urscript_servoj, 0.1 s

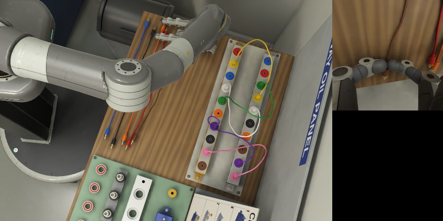R joints 20 77 55 90 139 -64 86, 580 213 -2, -17 14 -98, -94 27 20, 0, tips 0 -14 158, 30 125 157, 0 9 160, -30 124 157. Torso joints 871. Base. Camera 543 -364 1408, -2 23 -97, 99 10 0
servoj([0.3439, 1.3376, 0.9642, 1.5650, 2.4245, -1.1257, 1.5072])
rq_move(255)
set_thumb([0.000, -0.014, 0.158])
set_index([0.030, 0.125, 0.157])
set_middle([0.000, 0.009, 0.160])
set_ring([-0.030, 0.124, 0.157])
set_torso([0.871])
set_base([0.000, 0.000, 0.0000])

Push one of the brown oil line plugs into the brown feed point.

servoj([0.3422, 1.3456, 0.9647, 1.5572, 2.4368, -1.1358, 1.5015])
set_thumb([0.000, -0.015, 0.158])
set_index([0.030, 0.124, 0.158])
set_middle([0.000, 0.004, 0.160])
set_ring([-0.030, 0.125, 0.157])
set_base([0.000, 0.000, -0.0003])
